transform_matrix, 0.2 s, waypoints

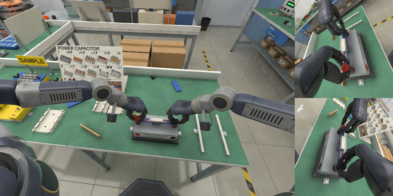R 413 -94 132, 0 0 -100, 32 95 0, 20, tips 14 28 124, 24 63 126, 6 64 125, -10 41 58, -21 40 53. L 410 91 131, 0 1 -100, -31 95 1, 20, tips 15 -29 124, 24 -64 125, 5 -64 125, -10 -41 57, -22 -41 52. Base. Head 6 50. Camera 110 8 650, 64 7 -77, 11 -99 0
right matrix: -0.949 0.316 0.000 0.413 0.316 0.949 0.003 -0.094 0.001 0.002 -1.000 0.132; gripper: 0.020; thumb: 0.014 0.028 0.124; index: 0.024 0.063 0.126; middle: 0.006 0.064 0.125; ring: -0.010 0.041 0.058; little: -0.021 0.040 0.053
left matrix: -0.952 -0.306 0.001 0.410 -0.306 0.952 0.008 0.091 -0.004 0.007 -1.000 0.131; gripper: 0.020; thumb: 0.015 -0.029 0.124; index: 0.024 -0.064 0.125; middle: 0.005 -0.064 0.125; ring: -0.010 -0.041 0.057; little: -0.022 -0.041 0.052
base: 0.000 0.000 0.000
head: 0.110 0.874

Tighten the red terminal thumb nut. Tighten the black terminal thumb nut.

right matrix: -0.835 0.551 -0.001 0.413 0.551 0.835 0.003 -0.095 0.002 0.002 -1.000 0.132; gripper: 0.005; thumb: 0.018 0.052 0.116; index: 0.022 0.050 0.121; middle: 0.006 0.055 0.122; ring: -0.010 0.041 0.057; little: -0.021 0.041 0.052
left matrix: -0.999 -0.040 0.002 0.409 -0.040 0.999 -0.001 0.091 -0.002 -0.002 -1.000 0.132; gripper: 0.005; thumb: 0.017 -0.056 0.115; index: 0.022 -0.050 0.121; middle: 0.005 -0.051 0.120; ring: -0.010 -0.041 0.056; little: -0.021 -0.041 0.052
